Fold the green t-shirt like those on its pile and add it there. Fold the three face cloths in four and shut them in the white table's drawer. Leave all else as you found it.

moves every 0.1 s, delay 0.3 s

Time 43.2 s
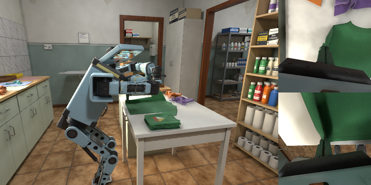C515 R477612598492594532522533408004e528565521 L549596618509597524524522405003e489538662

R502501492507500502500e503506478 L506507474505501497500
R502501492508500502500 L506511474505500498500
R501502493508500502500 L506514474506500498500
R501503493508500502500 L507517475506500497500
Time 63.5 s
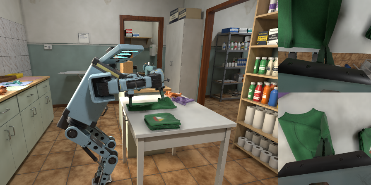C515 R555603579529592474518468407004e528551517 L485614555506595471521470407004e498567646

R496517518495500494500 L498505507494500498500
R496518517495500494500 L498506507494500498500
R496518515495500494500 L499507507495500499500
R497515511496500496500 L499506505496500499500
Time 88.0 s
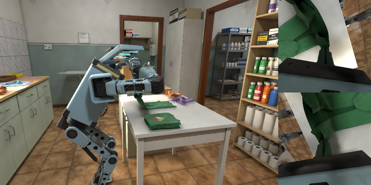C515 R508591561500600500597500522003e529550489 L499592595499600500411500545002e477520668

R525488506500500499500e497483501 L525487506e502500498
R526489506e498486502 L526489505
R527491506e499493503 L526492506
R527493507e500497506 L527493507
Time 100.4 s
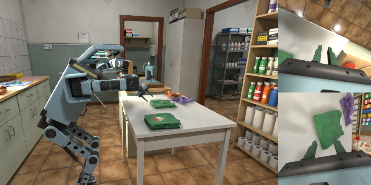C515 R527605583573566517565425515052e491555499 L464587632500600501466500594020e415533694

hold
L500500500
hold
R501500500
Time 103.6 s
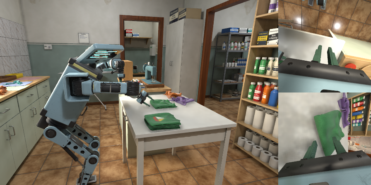C515 R533614585580558518556418513052e491562501 L457587632500600500478500597020e413534695

R505500502
R505500501
R505500501
R505500502
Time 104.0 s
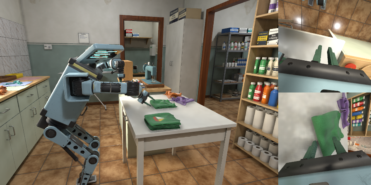C515 R535614586580558518556418513052e491562502 L457587632500600500478500597020e413534695

R506500502
R506500501500499500500
R505500501
R505500501
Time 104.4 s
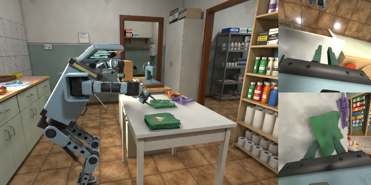C515 R538614586580558518556418513052e491562502 L457587632500600500478500597020e413534695

R505500502
R505500501
R505500501
R504500500
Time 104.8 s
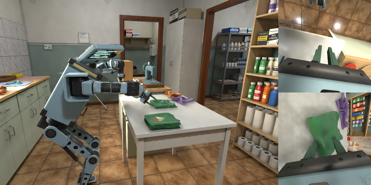C515 R540614587580558519556418513052e491562502 L457587632500600500478500597020e413534695

hold
hold
hold
R500501500500500500460
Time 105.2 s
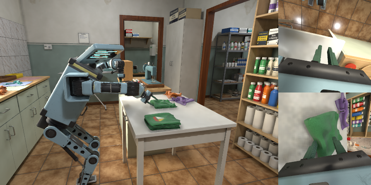C515 R542614587580558519556418513052e491563503 L457587632500600500478500597020e413534695

R500501500500500500460
R500500501500500500460
R500500501500500499467
hold
hold
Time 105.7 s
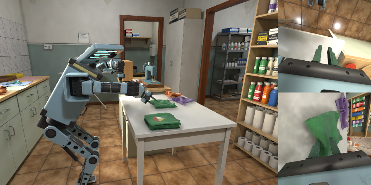C515 R542614587579558519556418513018e491563503 L457587632500600500478500597020e413534695

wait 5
R501501500
R502503500
R502504500
R502503500
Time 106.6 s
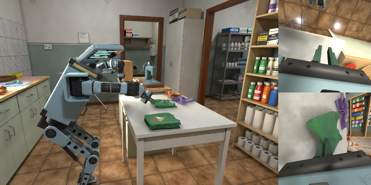C515 R542614587580557519555418513005e491563503 L457587632500600500478500597020e413534695

R502503500
hold
hold
hold
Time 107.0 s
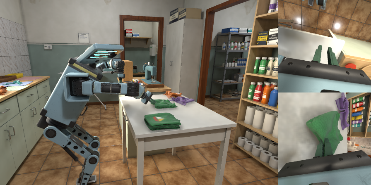C515 R543616587580557519555418513005e491564503 L457587632500600500478500597020e413534695

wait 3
R500495501500500502500
R501488501499500503500e500488500
R501480500499501504500e500483500
R502476501499501505500e500481500
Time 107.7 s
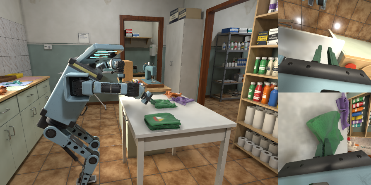C515 R543615587579558519556418513005e491563503 L457587632500600500478500597020e413534695

R504474501498500506500e500482501
R504474501498500507500
R506474502498500508500
R508475503498500508500
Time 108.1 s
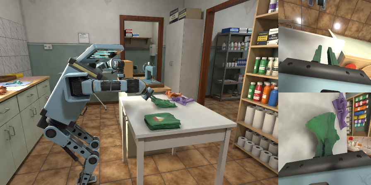C515 R544605588575564517562423515005e491556504 L457587632500600500478500597020e413534695

R510475503498500508500
R510476502498500508500
R509475502498500507500
R508475502498500507500
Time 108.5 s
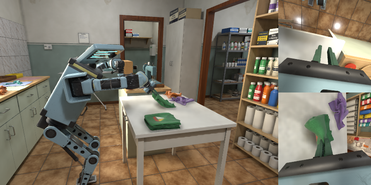C515 R547594589566573515571432517005e490550506 L457587632500600500478500597020e413534695

R505474501498500508500
R502474500498500509500
R501474500498500510500e494484517
R501473501497500510500
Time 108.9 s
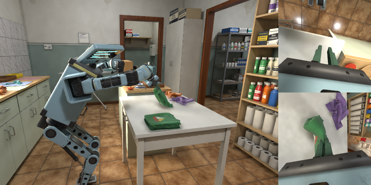C515 R550583589557581513579441519005e489544512 L457587632500600500478500597020e413534695

R500473500497501509500
R499474500498501509500
R499479500498500508500
R499485500498500505500
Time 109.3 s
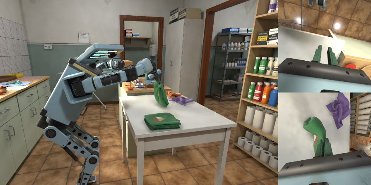C515 R551571589544589510587455520005e485538520 L457587632500600500478500597020e413534695

R500492500499500502500
hold
hold
hold
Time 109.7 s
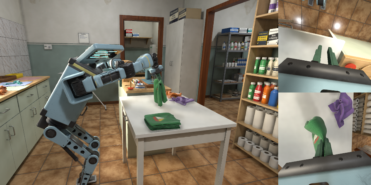C515 R550564589536593508590463521005e482535529 L457587632500600500478500597020e413534695

hold
hold
hold
hold
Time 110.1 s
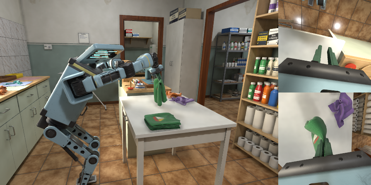C515 R550564589537593508590463521005e482535529 L457587632500600500478500597020e413534695

hold
hold
hold
hold
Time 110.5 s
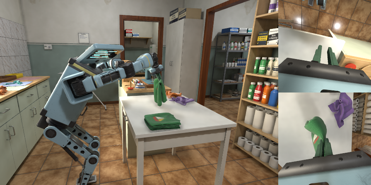C515 R550564589537593508590462521005e482535529 L457587632500600500478500597020e413534695

hold
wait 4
R498499495501503502500
R496497488502507503500
R494496482502511504500
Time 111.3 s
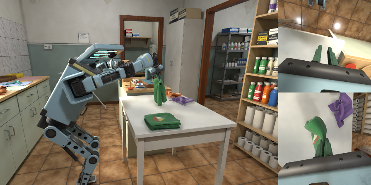C515 R550565589537593508590462521005e482535529 L457587632500600500478500597020e413534695

R492496478503514505500
R492496477503515506500
R492496477504515506500
R492496478504515505500e503495477
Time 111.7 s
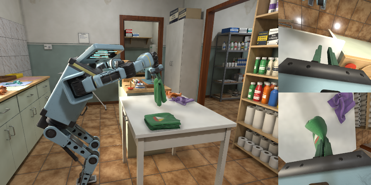C515 R548563582533594506594467505005e484534521 L457587632500600500478500597020e413534695

R493496478503515505500
R493495479503515506500
R493496480504515506500
R495497481504515505500
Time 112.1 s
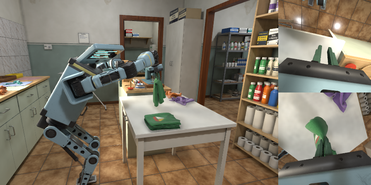C515 R544561572527596505595475481004e485532511 L457587632500600500478500597020e413534695

R495497481503515505500
R495497482503515504500
R495497482502516502500
R495497482502516502500
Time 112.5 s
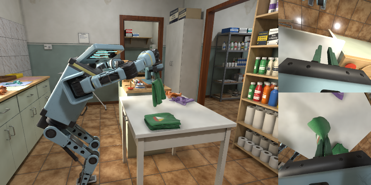C515 R542560564520598505590484459004e486532504 L457587632500600500478500597020e413534695

R495496483503516502500
R496496484503516502500
R496497484502516502500e498497486
R496497484502516502500e497496485
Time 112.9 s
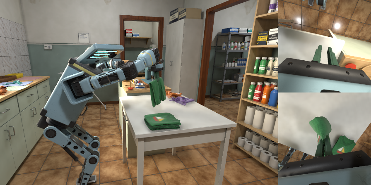C515 R540558556518598504577488438004e486533497 L457587632500600500478500597020e413534695

R496497484502516502500
R496498484502516502500
R497498485503516502500
R498497485503516502500
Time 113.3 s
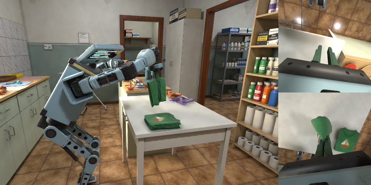C515 R538557549516599503560493420004e485532490 L457587632500600500478500597020e413534695

R498498485502516502500
R499498485502516501500
R500498485503516501500
R502498485503516501500
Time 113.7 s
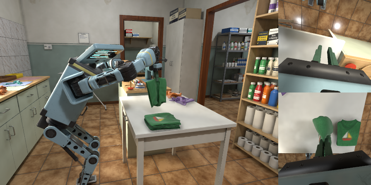C515 R537556542514599503539498408004e485532485 L457587632500600500478500597020e413534695

R502499486503515501500
R501499491502509500500
hold
hold
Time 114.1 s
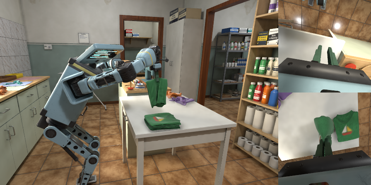C515 R537555535514599504515502401004e484533480 L457587632500600500478500597020e413534695

hold
hold
hold
R500500500500501500500
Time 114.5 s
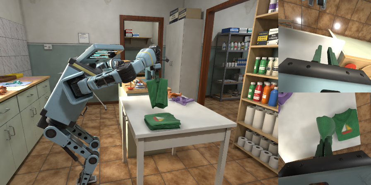C515 R537555535514599504513503401004e484533479 L457587632500600500478500597020e413534695

R501500498500503500500
R502499491502509499500e498497493
R503498486503514499500e495498487
R504498484504516499500e496501487
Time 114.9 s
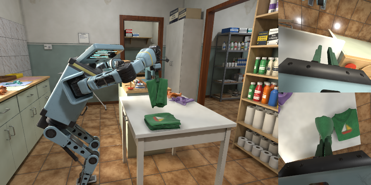C515 R537555534514599504511503401004e484533479 L457587632500600500478500597020e413534695

R504499484504516500500e496500488
R504499484503516500500e496501489
R505499484503516499500e497501490
R505499485503516499500
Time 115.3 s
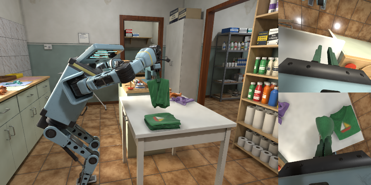C515 R539555528517598506488508401004e482533473 L457587632500600500478500597020e413534695

R505498485504516499500
R506499485504516499500
R506499485503516499500
R506499486503516499500
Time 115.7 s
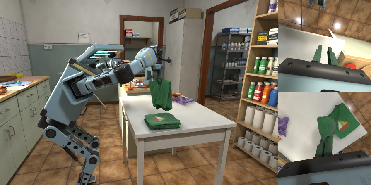C515 R541554521519598506465513407004e480533469 L457587632500600500478500597020e413534695

R506499487503516499500
R506499487503516499500
R506499487504516499500
R507500488505515498500
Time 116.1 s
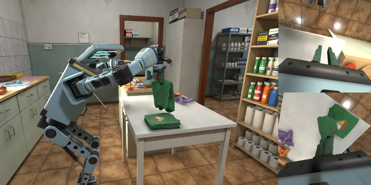C515 R544554514522597506443518419004e479534466 L457587632500600500478500597020e413534695

R508500488505515497500
R510499489506514496500e495499491
R512499490507514495500e496502491
R514499490507514494500e497503492
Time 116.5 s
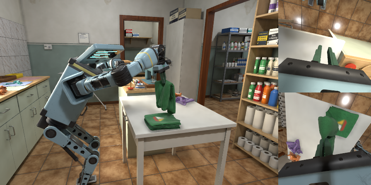C515 R547554509526596507427525437004e478535463 L457587632500600500478500597020e413534695

R516500491507514494500
R518500491507514494500
R518500493507513495500
R519500495507513495500
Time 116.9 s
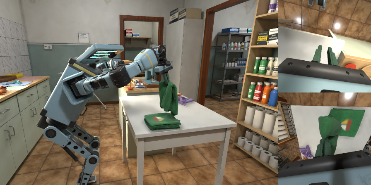C515 R553554504536593510418536457004e476536459 L457587632500600500478500597020e413534695

R521500498506512493500
R523502500505507489500
R523504501504503487500
R520504501503501488500
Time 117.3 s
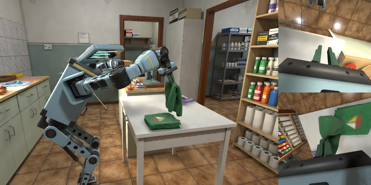C515 R561554502546588511415547478004e477538459 L457587632500600500478500597020e413534695

R515503501503500492500
hold
R501500500500500499500
hold
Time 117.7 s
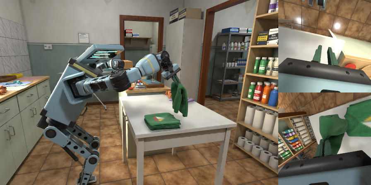C515 R570555502559579514423561482004e477542458 L457587632500600500478500597020e413534695

hold
hold
hold
hold
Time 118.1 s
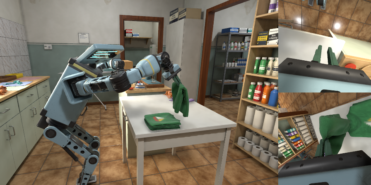C515 R570556502560579514423562482004e477542458 L457587632500600500478500597020e413534695

hold
hold
hold
hold
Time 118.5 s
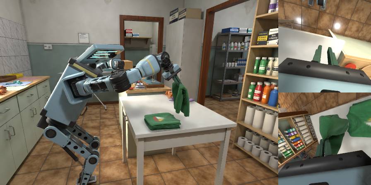C515 R570556502560579514423562482004e477542458 L457587632500600500478500597020e413534695

hold
hold
hold
hold
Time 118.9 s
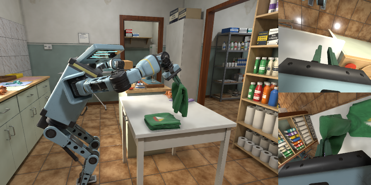C515 R570556502560579514423562482004e477542458 L457587632500600500478500597020e413534695

hold
hold
hold
hold
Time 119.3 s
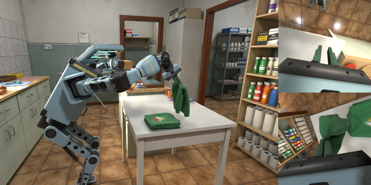C515 R570556502560579514423562482004e477542458 L457587632500600500478500597020e413534695

hold
hold
hold
hold
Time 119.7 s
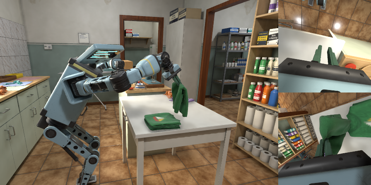C515 R570556502560579514423562482004e477542458 L457587632500600500478500597020e413534695

hold
hold
hold
hold
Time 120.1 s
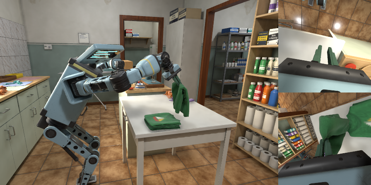C515 R570556502560579514423562482004e477542458 L457587632500600500478500597020e413534695

hold
hold
hold
hold
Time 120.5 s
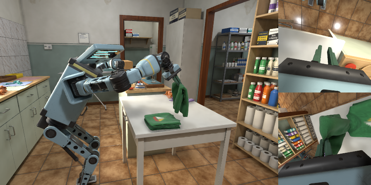C515 R570556502560579514423562482004e477542458 L457587632500600500478500597020e413534695

R501505499500500499500
R501510498
R500516496501500498500
R500518495e493507488
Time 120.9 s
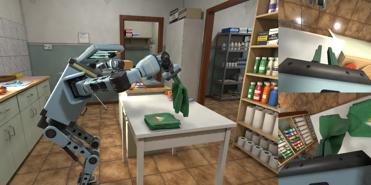C515 R571556502560578514424562482004e477543457 L457587632500600500478500597020e413534695

R498518495501500498500
R495515497501499497500
R490514496501499497500
R484511495501500497500
